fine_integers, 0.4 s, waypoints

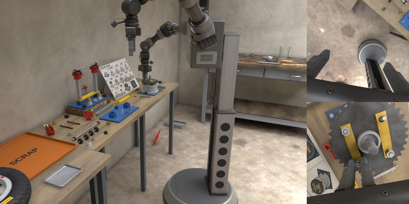R 439 -595 124, 0 0 -100, -87 49 0, 13. L 448 374 541, 0 0 -100, 0 -100 0, 110. Base. Camera 313 1747 785, 2 -94 -35, -100 -2 0
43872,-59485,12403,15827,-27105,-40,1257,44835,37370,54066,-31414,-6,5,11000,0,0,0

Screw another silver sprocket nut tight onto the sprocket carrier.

43875,-59487,12396,13090,-28528,-44,16,44824,37387,54063,-31416,-12,10,11000,2,0,-1
